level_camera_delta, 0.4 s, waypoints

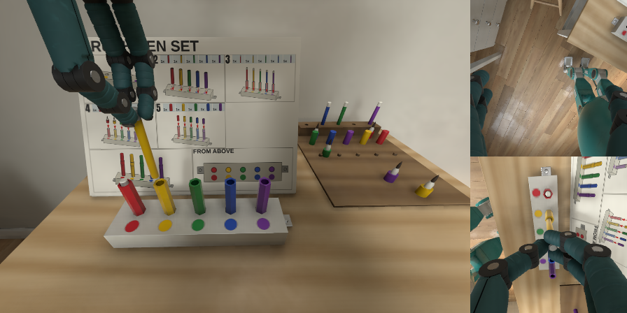R -108 64 170, 1 100 2, -1 -2 100, 0, tips 0 -8 145, 12 3 146, -12 7 147. L -410 -141 -45, 0 100 0, 91 -1 41, 126, tips 0 75 145, 12 -74 147, -12 -74 147. Base. Head -24 37. Camera 277, 0 60 80, 100 0 0

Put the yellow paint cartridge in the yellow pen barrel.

R500540500503500499500t500502500i500499500m500498499 L500500500 B500500500
